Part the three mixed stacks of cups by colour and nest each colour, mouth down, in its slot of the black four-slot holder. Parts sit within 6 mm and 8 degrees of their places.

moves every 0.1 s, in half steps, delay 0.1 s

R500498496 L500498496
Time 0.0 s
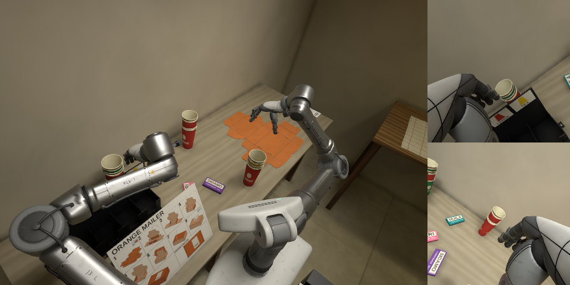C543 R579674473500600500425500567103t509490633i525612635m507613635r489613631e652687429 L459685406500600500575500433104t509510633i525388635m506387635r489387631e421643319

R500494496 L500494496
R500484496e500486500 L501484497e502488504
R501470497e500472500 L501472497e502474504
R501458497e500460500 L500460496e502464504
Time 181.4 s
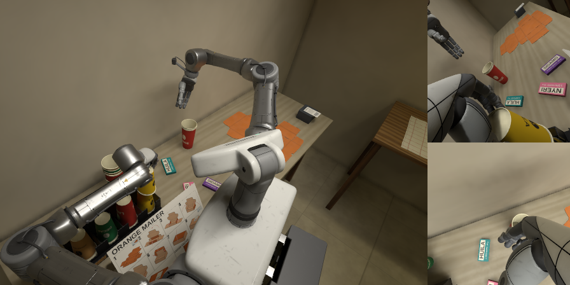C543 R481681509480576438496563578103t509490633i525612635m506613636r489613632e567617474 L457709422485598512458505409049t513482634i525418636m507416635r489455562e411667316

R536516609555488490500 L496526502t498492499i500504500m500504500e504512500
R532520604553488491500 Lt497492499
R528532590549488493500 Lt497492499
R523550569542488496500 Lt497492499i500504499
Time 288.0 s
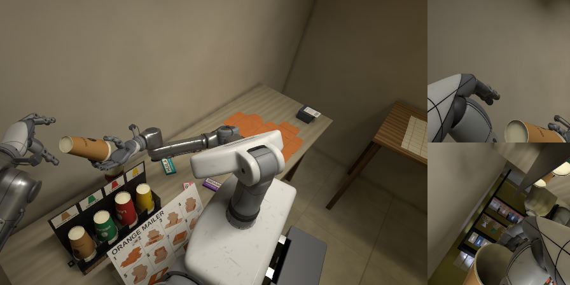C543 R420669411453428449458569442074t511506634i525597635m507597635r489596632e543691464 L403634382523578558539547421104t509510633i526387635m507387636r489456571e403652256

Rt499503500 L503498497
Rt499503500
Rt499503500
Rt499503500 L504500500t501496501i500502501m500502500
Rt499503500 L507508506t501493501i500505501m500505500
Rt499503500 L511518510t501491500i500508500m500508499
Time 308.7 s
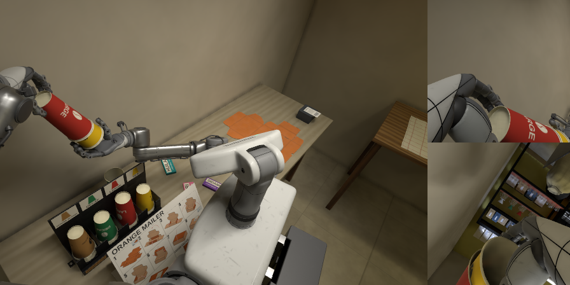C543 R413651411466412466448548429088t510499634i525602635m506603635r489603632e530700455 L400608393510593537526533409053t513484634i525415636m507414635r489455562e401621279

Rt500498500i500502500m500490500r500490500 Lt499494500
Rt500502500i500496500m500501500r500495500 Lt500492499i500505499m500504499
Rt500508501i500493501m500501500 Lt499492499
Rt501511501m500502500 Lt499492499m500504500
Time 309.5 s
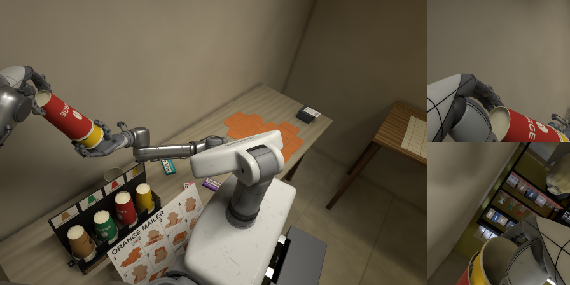C543 R413652411466412466448548429077t511505634i525599635m506599635r489594632e530700455 L400608393510593536526533409052t513484634i526416635m507415635r489455562e401620279

R506510504t499504501 L493464484t499493499
R507514506t499504501 L488452479t499493499
R507516506t499507500i500495501m500496500r500498500 L487446477t499493499
R509516505t499507500e503500501 L487446477t499493499
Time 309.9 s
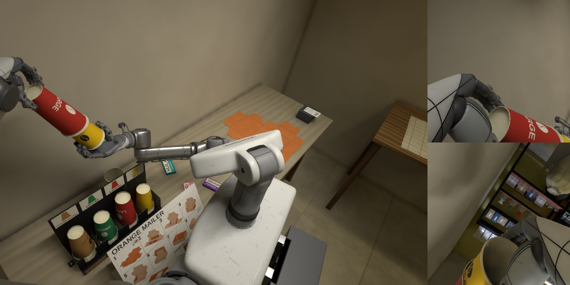C543 R413654413466412466448548429076t511505634i525597635m506598635r489594632e532701455 L397600390511592537526533409052t513483634i526416636m507415635r489455562e402617279

R509516505t499506500e503500501 L487448477t499493499
R506512504t498505500i500495500e502502499 L489456481t499493499
R505508502t498505500i500496500e499502498 L494468487t499493499
Rt498505500 L498482492t499493499
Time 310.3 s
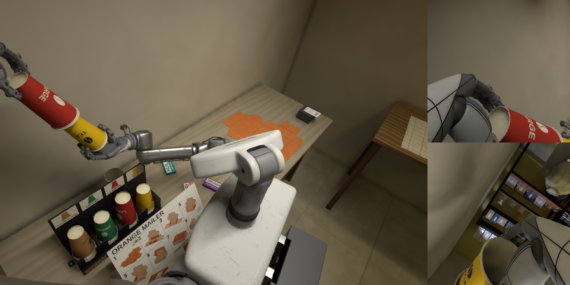C543 R415658414466412466448548429072t511507634i525595636m506596636r489592632e534701455 L394590386511592537526533409051t513483634i526416636m507415635r489455562e403610279

Rt498505500 L500492496t498493499
Rt498505500 Lt498493499
Rt498506500i500496500m500497500r500498500 Lt498494499
Rt497506500 Lt498494499
R498500501t497506500r500498500 Lt498493499
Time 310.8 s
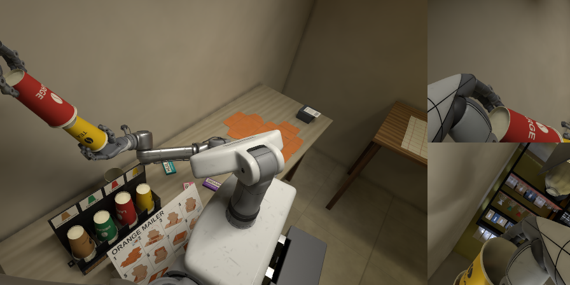C543 R415658414466412466448548429070t512508634i525594635m506595636r489591632e534701455 L394589386510593537526533409051t513483634i526416636m507415635r489455562e403610279

R491502504t497506499 Lt498493499
R480506509t497506499 Lt498493499
R467510515t496505499m500497499 Lt498493499
R459512521t497506500i500494500m501495500r500497500 L506506499498502501500t498493500
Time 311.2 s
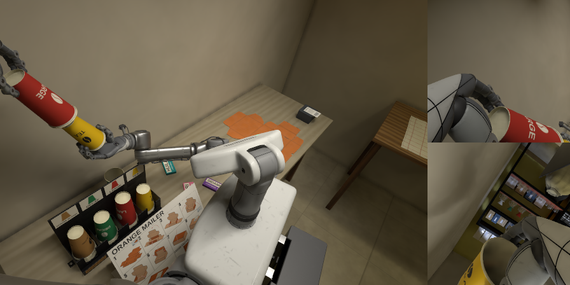C543 R410660416466412466448548429068t512509634i525594635m506595635r489590632e530701454 L394589386510593537526533409051t513483633i526416636m507415635r489455562e403610279

R455512523t496507500 L513516500499504503500t498493500
R463510519t496507500m500496500 L526536504498510505500t498493499
R475506513t496508500i499497500 L540558506495514509500t498493499e492530493
R488504508t496508499 L555582510492518510500t498494499e491536495
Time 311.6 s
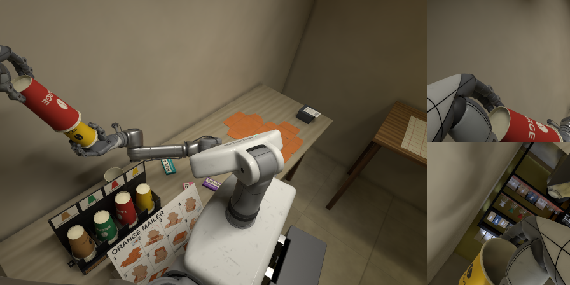C543 R403662421466412466448548429067t512509634i526592635m507593636r489589632e523699453 L397595387510593535521532408051t513483634i526416636m507415635r489455562e403612279

R496500502t496507499 L568596513491522513500t498494499m500503499e490542498
Rt496507499i500496500 L573606515489524514500t498494499
Rt496506500 L572608518490524516500t498493499
Rt496505500i500497500 L572608518491524515500t498493499
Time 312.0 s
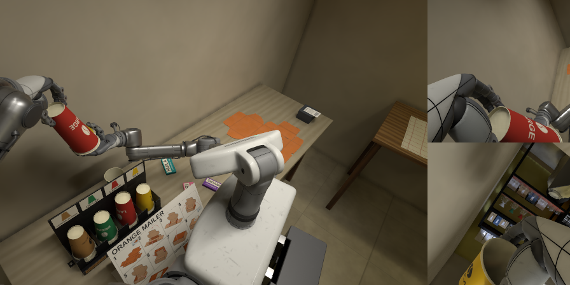C543 R402662421466412466448548429066t512510633i525592635m507593636r489588632e522699453 L412619390503597526501526403051t513483634i526417636m507415635r489455562e400622278

Rt497505500i500498500 L571608516491526513500t498493499
Rt497504500i500499500m500498500 L572608513489526514500t497493499
Rt497504500 L573608515489524514500t497493499
Rt497504500 L573608515489524514500t497493499
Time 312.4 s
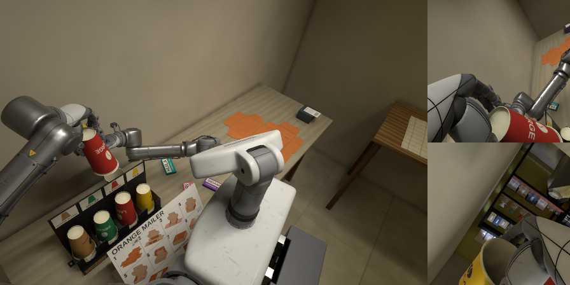C543 R401663421466412466448548429066t512510634i525592635m507593636r489588632e522699453 L425639392498598520483519403051t513483634i526417636m507415635r489455562e399630281

Rt497506500i500498500 L573608515490524516500t497493499
Rt496507499i500497500 L567608516491524515500t497493499
Rt496508499i500496500m500496499 L560608516492522512500t497493499
Rt496507499 L545608517493518510500t497493499
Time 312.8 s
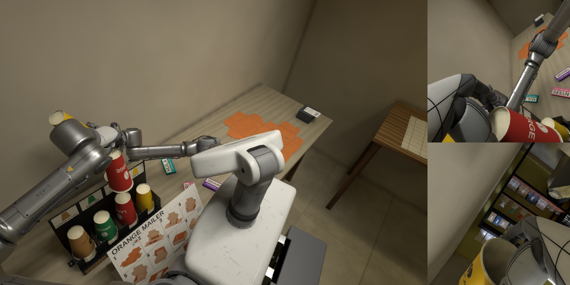C543 R402663421466412466448548429066t512510634i525592635m507593636r489588632e522699453 L438662396490599514466510407051t513483634i526417636m507415635r489455562e399640288

Rt497506500 L523604520494512507500t497493499
Rt497504500i500498500m500498500 L501596522497508503500t497493499
Rt498503500i500499500 L485584520499504503500t497493499
Rt498503500 L482566513t497493499
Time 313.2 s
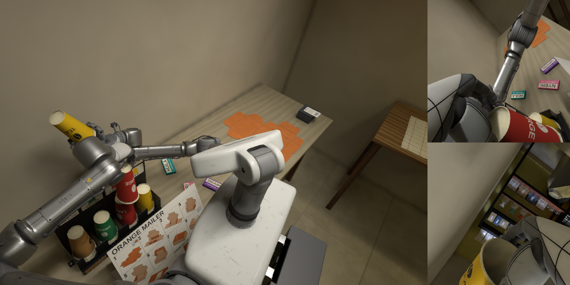C543 R402663422466412466448548429065t512510634i526591635m507592635r489588632e522699453 L442683401487598511457505410051t513483634i526417636m507415635r489455562e401653295

Rt498503500 L486542508t497493499
Rt498503500 L493522503t497493499
Rt498504500 L498506501t497493499
Rt498506500 Lt497493499
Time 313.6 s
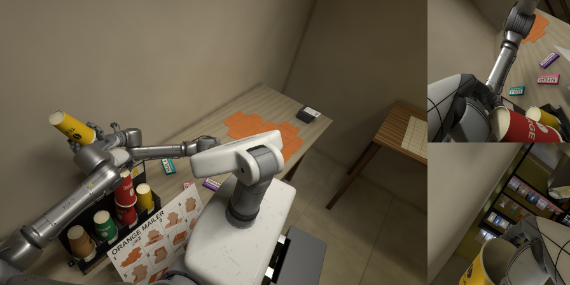C543 R402663421466412466448548429066t512509634i526591635m507593635r489588632e522699453 L439692403486598511457504410051t513483634i526417636m507415635r489455562e402659295

Rt497506500i499498500 Lt497493499
Rt497506500i499497500m500497500 Lt497493499
Rt497506500 L497500499t497493499
Rt497506500i500497500 L493504503t497493499
Rt497507499 L485508511t496493499
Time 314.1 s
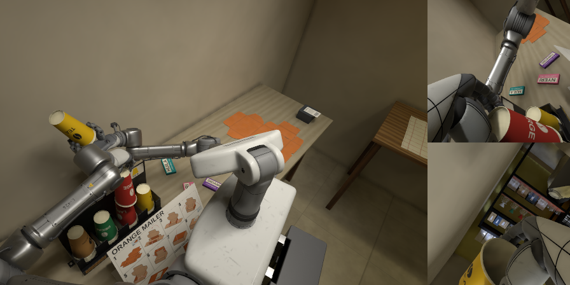C543 R402663421466412466448548429066t512510634i525591635m507593636r489588632e522699453 L438692403486598511457504410051t513483634i526417636m507415635r489455562e402660295

Rt497507499i500496500 L479514516501500497500t496493499
Rt496506499r500499499 L480528514t496493499
Rt497505500i500497500 L487548506t496493499
Rt498504500i500498500m500498500r500499500 L496562500t496493499
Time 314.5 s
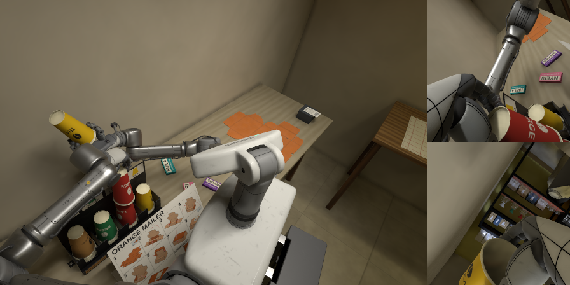C543 R402663422466412466448548429065t512511634i525591635m507592636r489588632e522699453 L435696406488599511457505410051t513483634i526417636m507415635r489455562e403662296

Rt498503500i500499500 L499568498t496493499
Rt499502500 L502568499t496493499
Rt499502500 L501570497t496493499
Rt499502500 L503572497t496493499
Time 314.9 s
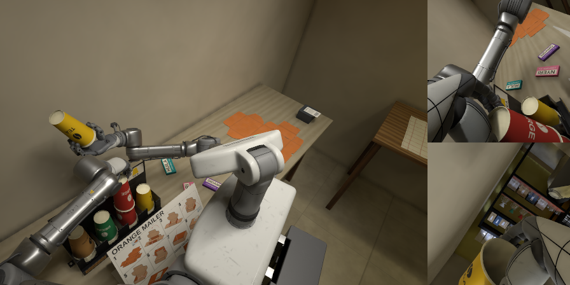C543 R402663421466412466448548429066t512510634i525591635m507592636r489588632e522699453 L434712407487599512457505410051t513483634i526417636m507415635r489455562e406673295

Rt498503500 L503572497t496493499
Rt498505500 L501570497t496493499
Rt498506500 L501570497t496493500e514534498
Rt498506500i500498500 L501560497t497492499
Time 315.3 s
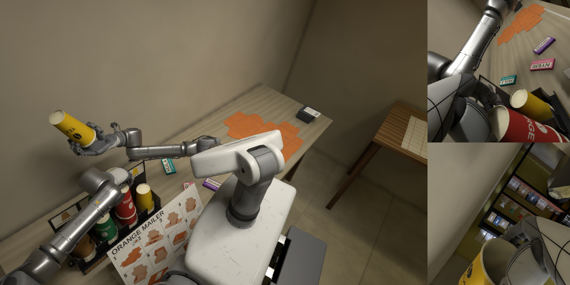C543 R402663421466412466448548429066t512509634i525591635m507592636r489588632e522699453 L434725407487599512457505410054t513485634i526416636m507414635r489455562e409680294

Rt497506500m500497499 L501546497t497491499m500503500
Rt497505500 L501530497t497489499i500504500
Rt497505500 L503518497t497489499
Rt497506500i499497500 L501508497t497489499
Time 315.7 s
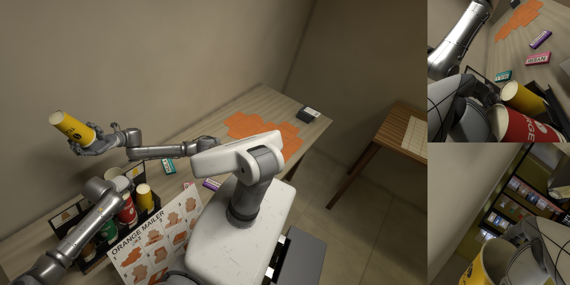C543 R402663421466412466448548429066t512510634i526591635m507592635r489588632e522699453 L434736407487599512457505410058t512488634i527414636m507413636r489455562e411685293

Rt497508499i499496500 Lt497489499
Rt496508499 Lt497489499
Rt496507499 Lt498489499
Rt497505500i500497500 Lt498489499i499506499
Rt498503500i500498500m500498500 L501500497t499494500i499503500m500502500
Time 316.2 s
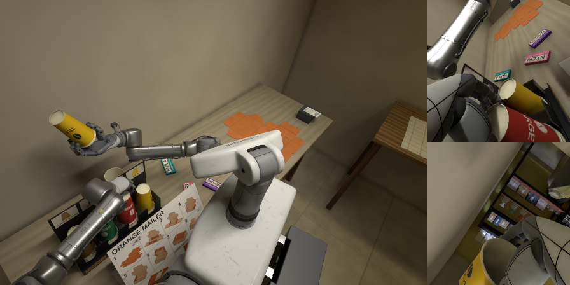C543 R402663421466412466448548429065t512510634i525591635m507592635r489588632e522699453 L434737407487598512457505410059t512488634i527413636m507412636r489455562e411686293

Rt498502500i500499500 Lt500501500i500500501m500501500
Rt499502500 Li500499500m500499500
Rt498503500
Rt498504500 Lt500501500i500499500m500499500
Rt498505500i500498500 L503494497i500498500m500498500
Rt497506500 L503480497t499504500i500495500m500495500
Rt497506500i500497500m500497500 L501460497t499506500i500491500m500492500r500501505
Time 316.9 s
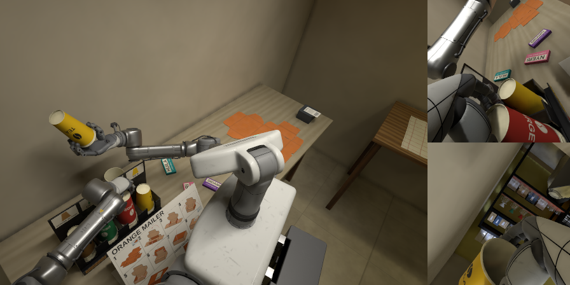C543 R402663421466412466448548429066t512510634i525591635m507592635r489588632e522699453 L434737407487599512457505410063t512490634i527412636m507411636r489455562e411686293

Rt497506500 L503442497i499492500r500501506
Rt497506500 L508430494i499496499r500501506
Rt497506499 L511432491m499499499r500501505
Rt497506499 L511442491t500499500
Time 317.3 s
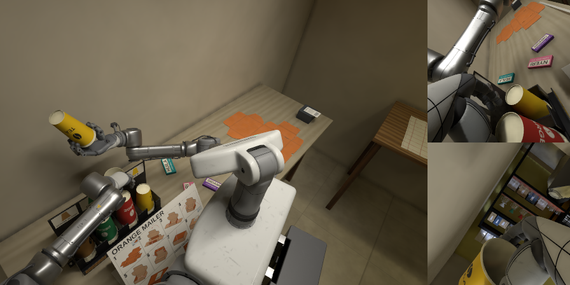C543 R402663421466412466448548429065t512510634i525591635m507592636r489588632e522699453 L435724406487598512457505410077t511496634i526403636m507403636r489456568e408678293

Rt497506499 L509462491t500499500
Rt497505500
Rt498503500i500498500m500498500
Rt498503500i500499500
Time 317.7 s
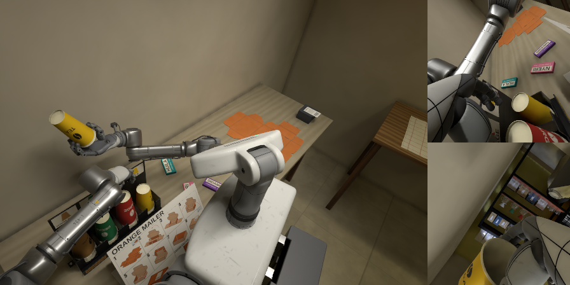C543 R402663421466412466448548429065t512510634i525591635m507592636r489588632e522699453 L436718405487598512457505410077t511496634i526403635m506403635r489457571e407676293

Rt499502500
Rt499502500m500499500 L503494492t499504500i500496500m500496500
Rt499502500 L504488480500498500500t499507500i500493500m500492500
Rt498503500m500498499 L504476461t499509499i500491500m500490500
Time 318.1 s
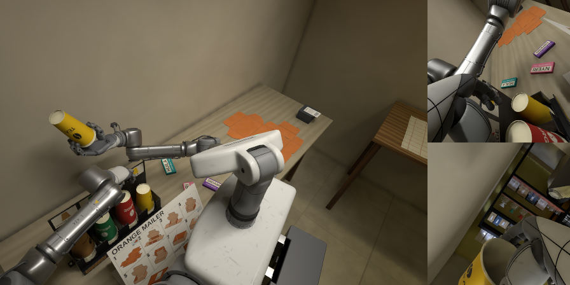C543 R402663422466412466448548429066t512509634i526591635m507592636r489588632e522699453 L436717404487598512458505409085t510500634i526398635m506399635r489457571e407676292

Rt498505500 L508462439501494502500t499510499i500491500m500490500
Rt498506500i499498500 L506446427503490501500t499508499i499496500m500492500
Rt498507500i499497500 L498430424505484498500i500496499
Rt498507500m500497500 L484414437509476491500
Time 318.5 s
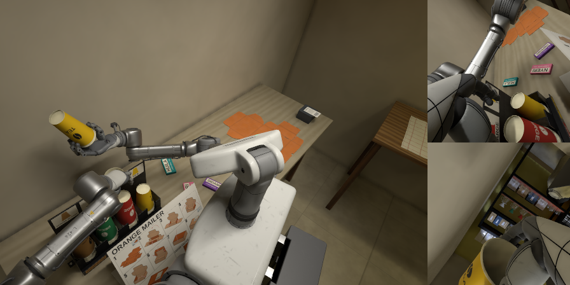C543 R402663421466412466448548429066t512510634i525591635m507593635r489588632e522699453 L437709392486598513463507407104t509510633i525391635m507388635r489457571e405673283

Rt497506500 L467402456515468484500
Rt497506500i500497500 L454394471520464480500i500499500
R502498499t497506500 L445390477523464478500
Rt497506499 L439388477524466476500
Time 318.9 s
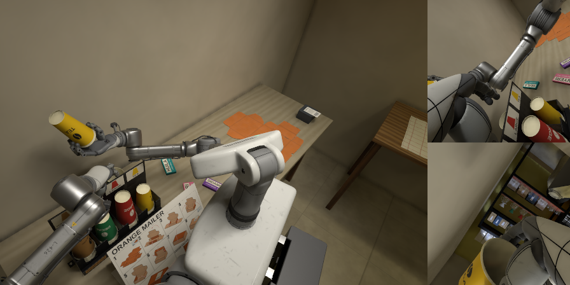C543 R402663421466412466448548429065t512510634i525591635m507592635r489588632e522699453 L429688384494597522486521403104t509511633i526387634m507387635r489457571e404668269

Rt497506499 L436386476523468474500
Rt497506499 L435386473525470473500
Rt497505500 L431386470525474473500
R506498495502500499500t498503500i500498500m500498500 L429388469524478471500
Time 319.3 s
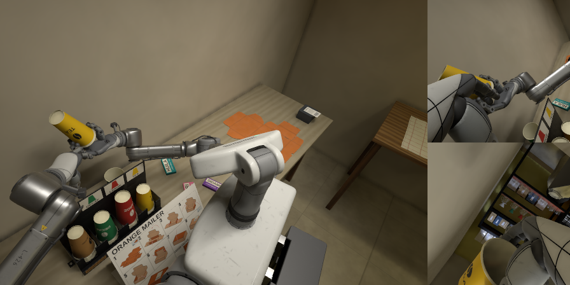C543 R402663421466412466448548429065t512511634i525591635m507592635r489588632e522699453 L414662379507591540516539409104t509510633i526387635m507387635r489457571e404660255

R515500489505500498500t498503500i500499500 L429388469525480469500
R531500477513498494500t499502500e524482524 L439398477522484470500
R550500464522496490500t499502500m500499500e540468539 L457414493517486475500
R560500457527496488500t499502500e549458546 L481438515512490483500
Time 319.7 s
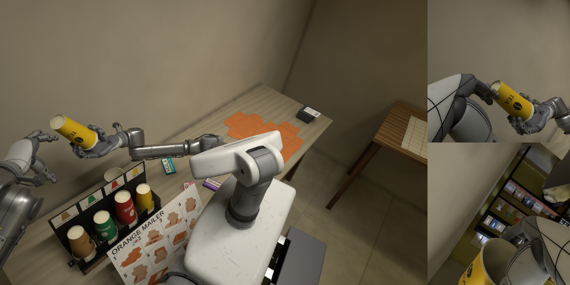C543 R407663416463417458451556433066t512510634i525591635m507592636r489588632e528696457 L401641375520582555536546419104t509510633i526387635m507387635r489457571e405654249

R565504455529494487500t498504500m500498500e549452546 L502464534507494490500
R555502462524494489500t498505500i500498500e537452538 L513482538504498494500
R538502472518496492500t498506500 L516494530
R522500481511498495500t497506500 L509498516
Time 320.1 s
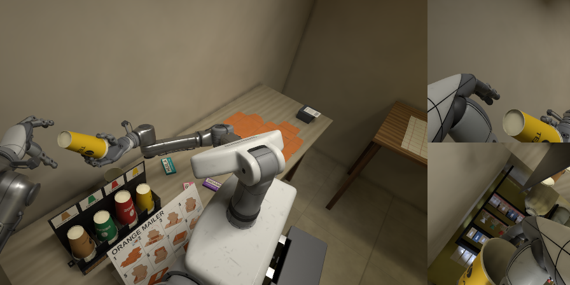C543 R416664408458428445457569442066t512510634i525591635m507592636r489588632e536689464 L402635382523579558540546421104t509510633i526387635m507387635r489457571e403653255

Rt497505500
Rt497505500 L504498498
Rt497505499m500497499
Rt497506499i499497500
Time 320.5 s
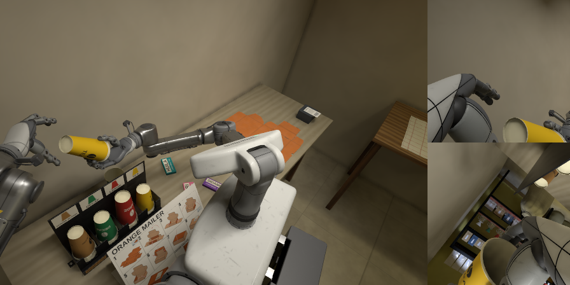C543 R418665407457430443459572444065t512510634i526591635m507592635r489588632e538686466 L403635383523578558540546421104t509510633i526387635m507387635r489457571e402654258

Rt497507500
Rt497504500i500498500m500498500 L502500499t501495501i500505501m500502500
Rt498503500 L504508505500502500500t501492501i500508501m500506500
Rt498503500 L509516511500504500500t502490500i500510500m500509500
Rt498504500 L515526519500506500500t502490500i500510500m500510500
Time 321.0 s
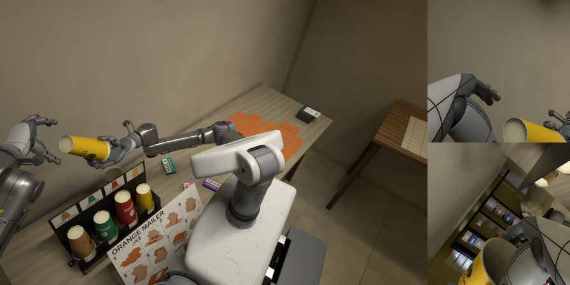C543 R418665407457430443459572444065t512510634i525591635m507592635r489588632e538686466 L403636384523578558540546421098t509505634i526393636m507390635r489457571e402654258

Rt498505500 L518532525t502490500i500510500m500510500
Rt497506500 L521534526501502502500t502490500i500510500m500510500
Rt497506500i500497500 L522530523t502490500i500510500m500510500
Rt497506500 L519524518t502490500i500510500m500510500
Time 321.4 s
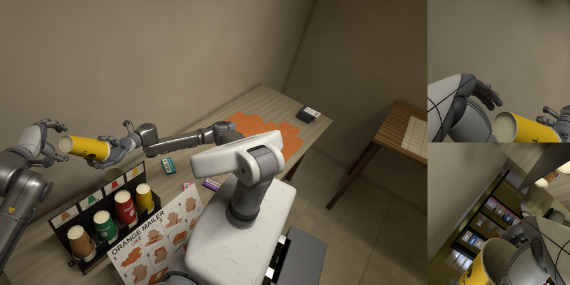C543 R418665407457430443459572444065t512510634i526591635m507592635r489588632e538686466 L406643389524579557537547420071t512492634i526406635m506403635r489457571e402659262

Rt497506499m500497500 L514514511t501491500i500505500m500511500
Rt497506499 L506506504t500497500i500505500m500505500
Rt497506499 L504502500t500499500i500501500m501500500
Rt497505500m500498500 Lt500494500i500502500m500501500r500500498
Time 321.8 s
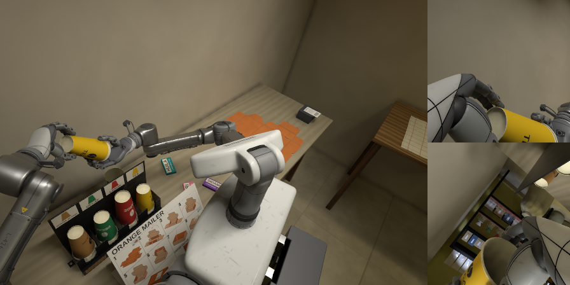C543 R418665407457430443459572444065t512510634i526591635m507592636r489587632e538686466 L409646392524579557537547420054t513485634i526416636m506413635r489457571e403662265

Rt498504500i499498500 Lt500493500r500500497
Rt498503500 Lt500492499i499504499m500504499r500500497
Rt499503500 Lt500493499i499505499m500505499r500500497
Rt498504500 Lt500493499m500505499r500500497
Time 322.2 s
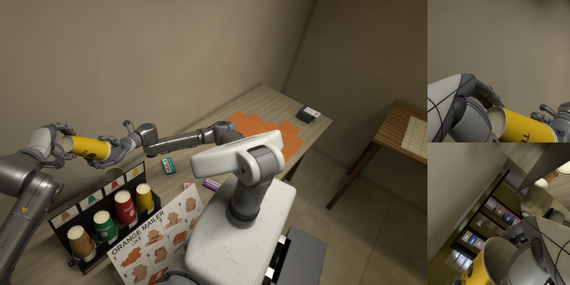C543 R418665407457430443459572444067t512509634i525592635m507592636r489587632e538686466 L409646392524579557537547420052t513483634i526416635m507413635r489456567e403662265

Rt498507500i500496500r500499500 Lt500493500r500500497
Rt498509500 Lt500493500i500504500r500499497
Rt498509500i500495500
Rt498506500i500496500
R500496496t499502500i500499500m500499500 Lt500493499r500499499
R499494494t500499500i499500500m500501500r500501500
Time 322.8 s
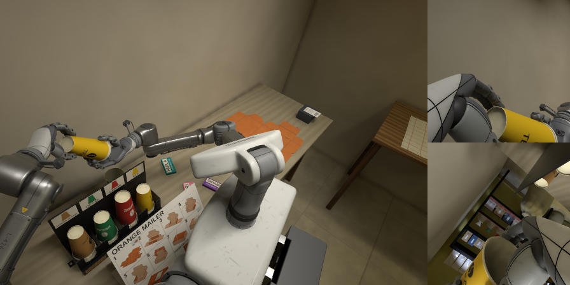C543 R418665407457430443459572444066t512510634i526592635m507592636r489586632e538686466 L409646392524579557537547420051t513483634i526417635m507414635r489456563e403662265

Rt500499500i500501500 L501498497
Rt500499500i500501500m500501500r500502500 L500496496
Rt500499500i500501500m500501500r500502500
Rt500497500i500503500m500503500r500504500 Lt500494499
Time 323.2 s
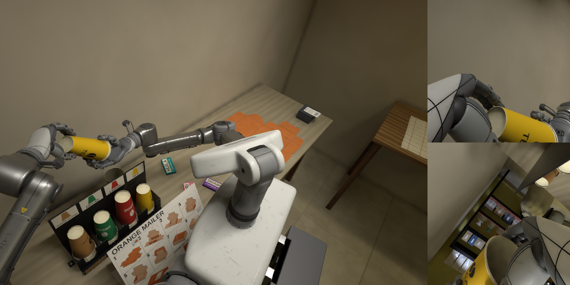C543 R418664406457430443459572444070t512507634i526594635m507594636r489588632e537686466 L409646391524579557537547420051t513482634i526417635m507414635r489455562e403662264

Rt499493500i500507500m500506500r500508500 Lt500494499
Rt498490500i499511500m500509500r500514500 Lt500494499m500502500
R504500500t498489500i499510500m500510500r500515500 Lt500494500
R506504504t499491500i499505501m500510500r500513499 L501496497t500494500
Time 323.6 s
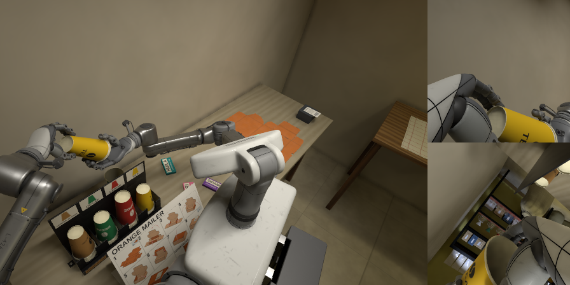C543 R418664406457430443459572444089t510498634i525605635m507602636r489600632e537686466 L409646391524579557537547420051t513483634i526417635m507415635r489455562e403662264

R509508509502500499500t499494499i500504500m500509499r500510499 L498490492t500492500i499505500m500503500
R512512517505500498500i500504499r500506500 L493484485t500492499
R517508527514500492500 L490474478t500492499
R517502538526500484500 L489470476500502500500t500492499m500503499
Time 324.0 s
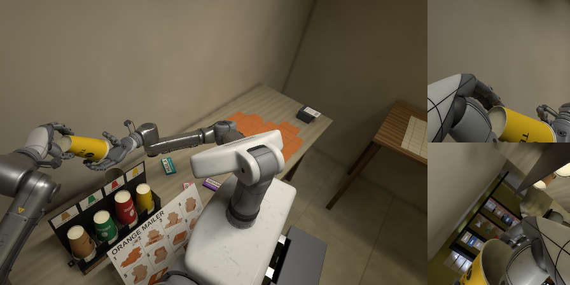C543 R419667409456433441460574446103t509490633i525611635m507612635r489613631e541682468 L407644390524578557537547420050t513482634i526417636m507415635r489455562e402660262

R518492549539500475500 L504480485496508506500t500493499
R518486560549500469500 L524500500492512512500t500493499
R517480567555500466500 L552524522487518519500t500493499i500505499
R515480568559500464500 L577546538483524525500t500492499
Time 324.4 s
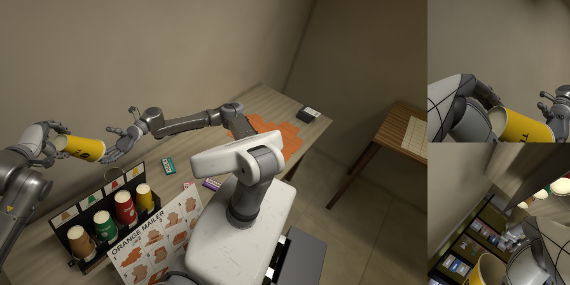C543 R423667420446461426476592470103t509490633i525612635m507613635r489613631e544653477 L409642388523582553530546416050t513482634i526417636m507416635r489455562e401655264

R515478566560500464500 L590560549480528529500t500492499
R515478566560500462500 L597568553480530529500t500492499
R513478562560500462500e468380484 L600568555480532529500t500492499
R511478559560500462500e457396478 L601568553481532531500t500493499
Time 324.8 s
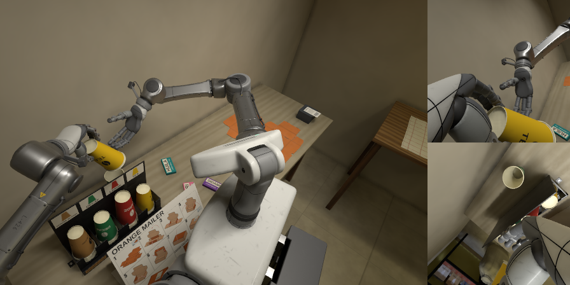C543 R426665434441509420502600510103t509490633i525612635m507613635r489613632e542625476 L428656398514592537502537407049t513482634i526418635m507416635r489455562e400655280

R511476557562500463500 L601568553481530531500t500493499
R510480555562500463500 L600570551481530531500t499493499
R509480553561500461500 L596570551481530531500t499493499
R507482549560500462500 L589572550482528528500t499493499
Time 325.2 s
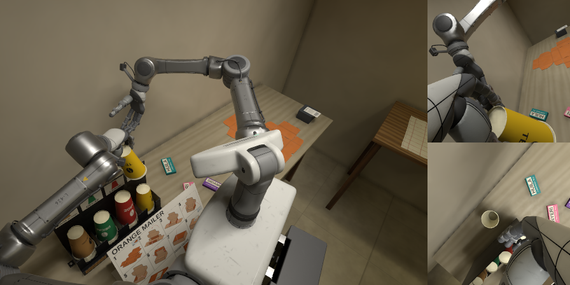C543 R429663448449555434527583549103t509490633i525612635m507613635r489613632e533609471 L448671409499598522474521406049t513482634i526418635m507416635r489455562e403653303

R507484543555500466500 L568576544486522522500t499493499
R505486535548500469500 L544584535490516516500t499493499m500502500
R501490522536500477500 L514594526495510509500t499493499
R500494509524500485500 L492598521t499493499
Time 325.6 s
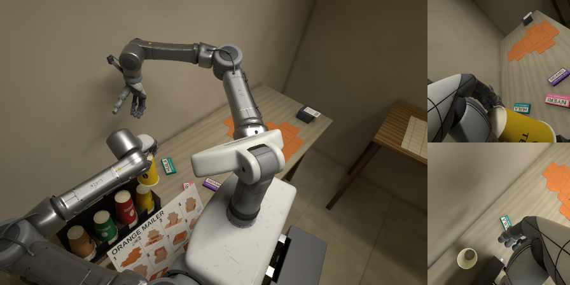C543 R431661459465585459543553573103t509490633i525612635m507613635r489613632e523600465 L460689418486598512458506409049t513482634i526418635m507416635r489455562e408657317

R501498502 L481592515501500502500t499493499e512554497
L482580513t499493499
L486558508t499493499
R502500495 L493536503t499493499
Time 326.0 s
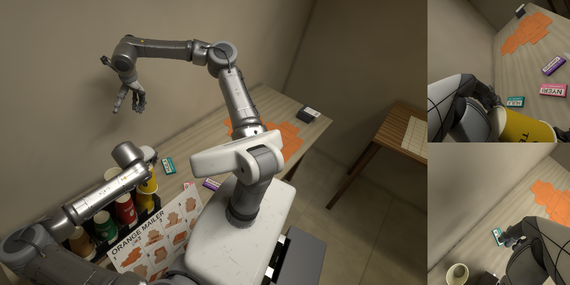C543 R431661461469589465546545577103t509490633i525612635m507613635r489613632e522599464 L457707422485598512458505410049t513482634i526418635m507416635r489455562e411667316

L497514499t499493499
L498502496t499493499
Lt499493499
Lt499493499
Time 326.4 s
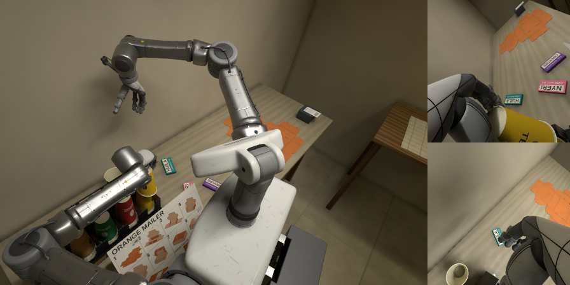C543 R431661460469589465545546577103t509490633i525612635m507613635r489613632e522599464 L456711423485598512458505410049t513482634i526418635m507416635r489455562e411669316

Lt499493499
Lt499493499
L498500501t499493499
R501496497502500499500 L493504503t499493499
L486508508t499493499
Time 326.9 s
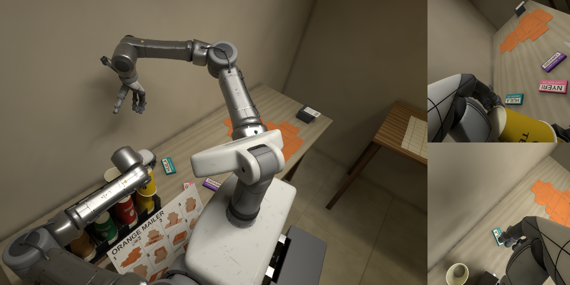C543 R431661461470589466546545577103t509490633i525612635m507613635r489613632e521599463 L455711423485598512458505409049t513482634i526418635m507416635r489455562e411669316

R500498496 L481514515t499493499
L481528515503500501500t499493499
L488546508t499493499
L496562500t499493499
